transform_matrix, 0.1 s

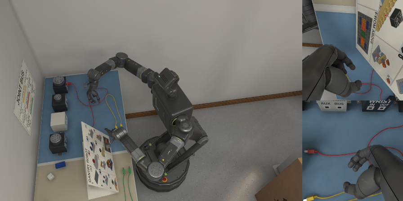R 449 -314 167, -21 57 -79, 61 -56 -56, 32, tips 15 23 124, 23 70 125, 6 70 125, -10 40 66, -22 40 60. L 458 -49 158, 36 -88 -30, 33 -18 93, 15, tips 15 -26 124, 15 -68 125, 6 -44 74, -10 -40 66, -21 -39 59. Base. Camera 606 848 1652, -28 -54 -79, -90 43 3
right matrix: 0.762 0.611 -0.213 0.449 0.605 -0.557 0.568 -0.314 0.228 -0.563 -0.795 0.167; gripper: 0.032; thumb: 0.015 0.023 0.124; index: 0.023 0.070 0.125; middle: 0.006 0.070 0.125; ring: -0.010 0.040 0.066; little: -0.022 0.040 0.060
left matrix: 0.873 0.330 0.358 0.458 0.432 -0.185 -0.883 -0.049 -0.225 0.926 -0.304 0.158; gripper: 0.015; thumb: 0.015 -0.026 0.124; index: 0.015 -0.068 0.125; middle: 0.006 -0.044 0.074; ring: -0.010 -0.040 0.066; little: -0.021 -0.039 0.059
base: 0.000 0.000 0.000

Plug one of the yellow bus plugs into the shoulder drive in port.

right matrix: 0.712 0.645 -0.278 0.445 0.665 -0.491 0.563 -0.293 0.227 -0.585 -0.778 0.171; index: 0.023 0.071 0.125; little: -0.021 0.040 0.060
left matrix: 0.794 0.484 0.369 0.448 0.498 -0.169 -0.851 -0.054 -0.349 0.859 -0.375 0.151; thumb: 0.014 -0.025 0.125; index: 0.015 -0.068 0.126; middle: 0.006 -0.044 0.073
